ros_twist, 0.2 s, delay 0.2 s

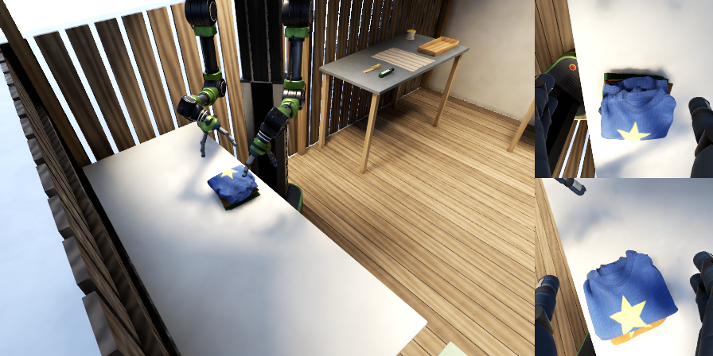R 499 -69 277, 54 42 -73, 49 -86 -13, 126, tips 0 -75 146, 12 74 147, -12 74 147. L 560 132 239, 0 -10 -99, 72 -69 7, 126, tips 0 75 145, 12 -74 147, -12 -74 146. Base. Camera 1595 446 1134, -72 -20 -66, -22 97 -5

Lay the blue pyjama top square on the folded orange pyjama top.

right_twist: {linear: {x: 0.000, y: 0.000, z: 0.000}, angular: {x: 0.00, y: 0.00, z: 0.00}}
right_gripper: {position: 0.126}
right_thumb: {thumb_x: 0.000, thumb_y: 0.000, thumb_z: 0.000}
right_index: {index_x: 0.000, index_y: 0.000, index_z: 0.000}
right_middle: {middle_x: 0.000, middle_y: 0.000, middle_z: 0.000}
left_twist: {linear: {x: 0.000, y: 0.000, z: 0.000}, angular: {x: 0.00, y: 0.00, z: 0.00}}
left_gripper: {position: 0.126}
left_thumb: {thumb_x: 0.000, thumb_y: 0.000, thumb_z: 0.000}
left_index: {index_x: 0.000, index_y: 0.000, index_z: 0.000}
left_middle: {middle_x: 0.000, middle_y: 0.000, middle_z: 0.000}
cmd_vel: {linear: {x: 0.000, y: 0.000}, angular: {z: 0.00}}
